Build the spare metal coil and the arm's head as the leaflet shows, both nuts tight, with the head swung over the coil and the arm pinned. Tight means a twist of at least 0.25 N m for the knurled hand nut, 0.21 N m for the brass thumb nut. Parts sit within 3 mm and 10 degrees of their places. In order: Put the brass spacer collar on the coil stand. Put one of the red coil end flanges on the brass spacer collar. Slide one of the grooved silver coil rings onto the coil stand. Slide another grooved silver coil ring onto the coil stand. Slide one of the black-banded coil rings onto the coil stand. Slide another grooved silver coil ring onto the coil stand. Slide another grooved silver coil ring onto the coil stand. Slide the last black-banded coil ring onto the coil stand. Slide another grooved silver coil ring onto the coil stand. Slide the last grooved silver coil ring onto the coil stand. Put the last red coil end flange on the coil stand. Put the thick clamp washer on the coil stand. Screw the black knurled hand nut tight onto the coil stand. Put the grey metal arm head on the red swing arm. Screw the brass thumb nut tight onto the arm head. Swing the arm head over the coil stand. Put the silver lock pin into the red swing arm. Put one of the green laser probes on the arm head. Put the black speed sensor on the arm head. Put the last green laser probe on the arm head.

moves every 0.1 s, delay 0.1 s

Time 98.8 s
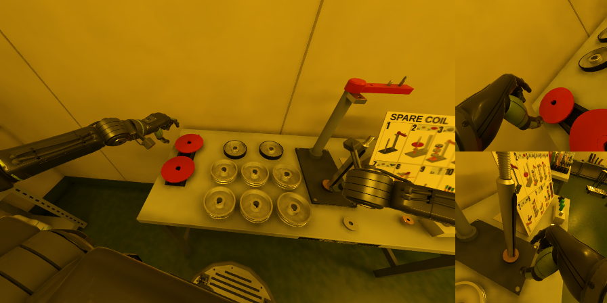C546 R594607314502590544600499498038t515510624i515584626m506543574r490540566l478539560e627551249 L442600373518590540459544420041t515492624i515415625m506456574r490460566l479461559e375564276 E517545

L478510485483487493500e503539484
L480511482481489493500e505532488
L484511479481492493500e506528490
L489510477482496493500e507525491
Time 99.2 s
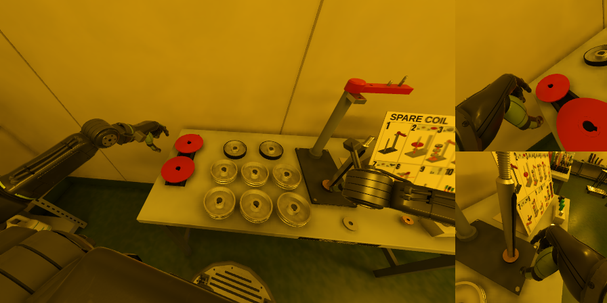C546 R594607314502590544600499498038t515510624i515584626m506543574r490540566l478539560e627551249 L433605365524595519478524405041t515492624i515415625m506456574r490460566l479461559e377580269 E517545

L493508477484498493500e507521493
L496506479486499493500e507518494
L498504481489501494500e506515495
L500502484491502495500e505511497
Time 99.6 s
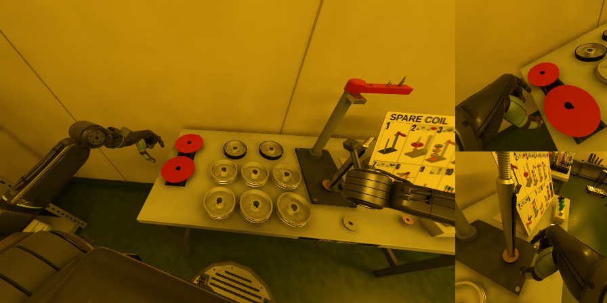C546 R594607314502590544600499498038t515510624i515584626m506543574r490540566l478539560e627551249 L431609355534594499481506402041t515492624i515415625m506456574r490460566l479461559e380589266 E517545

L500501488493501497500e503508498
L500499493497501498500
L501500497499501499500
hold
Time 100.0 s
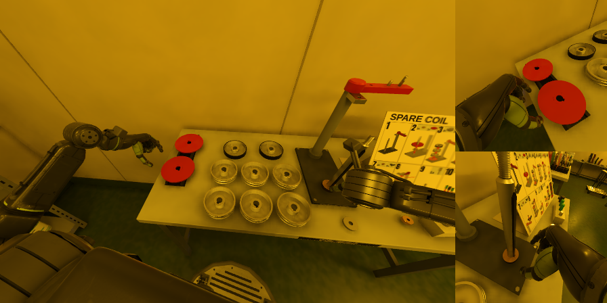C546 R594607314502590544600499498038t515510624i515584626m506543574r490540566l478539560e627551249 L431609351537593493479500402041t515492624i515415625m506456574r490460566l479461559e381591265 E517545

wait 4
L501499500
hold
hold
R488499500500496500500t500503500i500498499 L502508499t500496500i500503500
R474499500500491500500t500505500i500496499 L503516499t500495500i500505500
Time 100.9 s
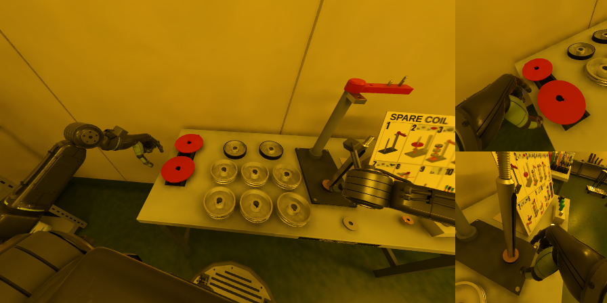C546 R594607314501590544600499499038t515510624i515584626m506543574r490540566l478539560e627551250 L431609352537593493479500402041t515492624i515415625m506456574r490460566l479461559e381592265 E517545

R462499501500488500500i500496500 L502518499t500495500
R454499502499485500500t500501500i500499500e484497529 L501514499t500496500i500505500
R451498504499484500500t501507500i501492500m500500499r500500499l501500499 L501508499t500496500i500504500
R451498506499484500500t500502500i500497500m500500501r500500501l501500500 L501502500500499501500t500498500
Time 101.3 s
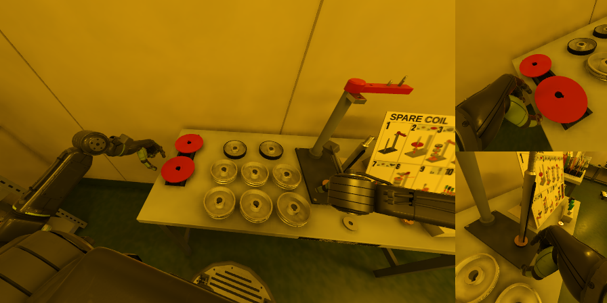C546 R575607315493590542598499519032t515514624i515580625m506543574r490540566l478539560e620551262 L432617351537593492479500402033t515486624i515420625m506456574r490460566l479461559e383594264 E517545

R451499507499484501500t501510499i501490499m500500499r500500499l500500499e476501531 Lt500490499i501511499m500500498r500499498l500500499
R451498508499484501500t500498500i500502500m500500501r500500501l500500501e474498530 L501498499500500500500t500497500i500505500m499500500r500500499l500501500
R452498510500484500500e472496529 Lt500501500i500499500m500500501r500500501
R452498511500484500500i499505501 Lr500500501l500500501
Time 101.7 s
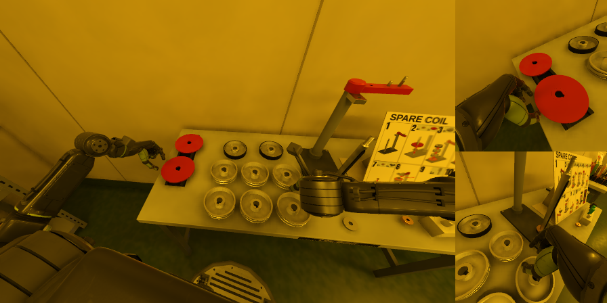C546 R555606318484591539592499539022t516521624i516572625m506543574r490540565l479539559e612551272 L432617351536593492480500402022t515480624i515428625m506456573r490460565l479461559e382594264 E517545

R452498511499484500500 Lt500503500i500496500
R452499512499484500500e472500522
R452498513500484500500e471498520
R452497513500484500500e471497518
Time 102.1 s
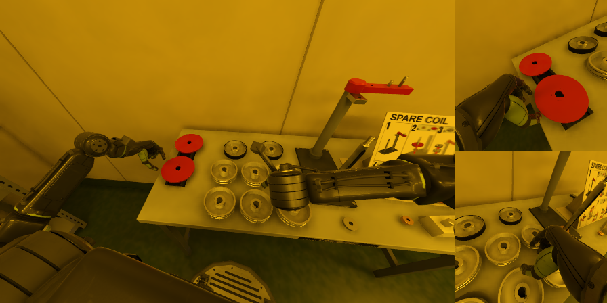C546 R531606324475591532578499563029t515516624i515578626m506543575r490540566l479539560e596550286 L432617351537593492480500402029t515484624i515423625m506456575r490460566l479461560e383594264 E517545

R452498514499484500500e471497516
R453498515500484501500e469498514
R453499515500484500500e469500513
R453498516500484500500e470500511
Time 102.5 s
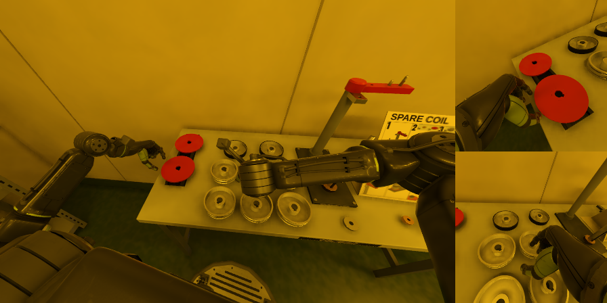C546 R509606330469592524560500580029t515516624i515578626m506543575r490540566l479539560e582549293 L432617351537593492480500402029t515484624i515423625m506456575r490460566l479461560e383594263 E517545

R452500516500484500500e468502510
R452500516500484500500e470513509
R452499517500484501500e470524507
R455504517500484501500e470537504
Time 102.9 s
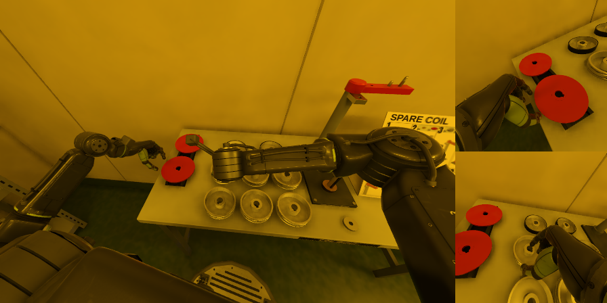C546 R487606337465593515539500592029t515516624i515578626m506543575r490540566l479539560e569555296 L432618351537593492480500402029t515484624i515423625m506456575r490460566l479461560e383595263 E517545

R461513515500486500500e472538501
R469519513501490500500
R483523507501494500500e483523498
R494519502e493524496
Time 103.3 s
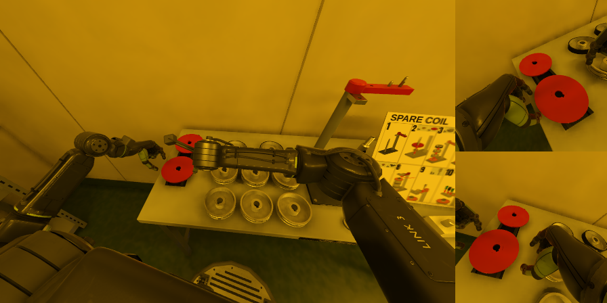C546 R471613343464593507521501598029t515516624i515577626m506543575r490540566l479539560e558567296 L432617351537593492480500402029t515484624i515423625m506456575r490460566l479461560e383594263 E517545

R500511500e498515497
Re498505499
hold
R501499499
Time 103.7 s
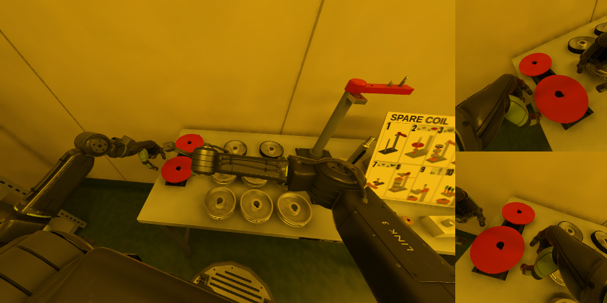C546 R470617344463593507520500598029t515516624i515577626m506543575r490540566l479539560e558571296 L432617351537593492480500402029t515484624i515423625m506456575r490460566l479461560e383594263 E517545

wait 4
R501499499
R502499499
hold
hold
